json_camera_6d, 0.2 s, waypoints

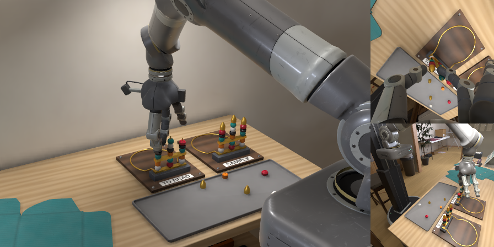R -66 46 1463, -2 91 42, 26 -40 88, 23, tips 0 -24 176, 30 123 159, 0 22 178, -30 122 160. Camera 782, 3 -91 -42
{"arm": {"position": [-0.066, 0.046, 1.463], "rotation": [-0.966, -0.129, 0.223, 0.256, -0.399, 0.881], "gripper": 0.023, "thumb": [0.000, -0.024, 0.176], "index": [0.030, 0.123, 0.159], "middle": [0.000, 0.022, 0.178], "ring": [-0.030, 0.122, 0.160]}}

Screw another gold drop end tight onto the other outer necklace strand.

{"arm": {"position": [-0.067, 0.046, 1.463], "rotation": [-0.966, -0.129, 0.223, 0.256, -0.399, 0.881], "gripper": 0.023, "thumb": [0.000, -0.025, 0.176], "index": [0.030, 0.124, 0.158], "middle": [0.000, 0.021, 0.178], "ring": [-0.030, 0.124, 0.158]}}
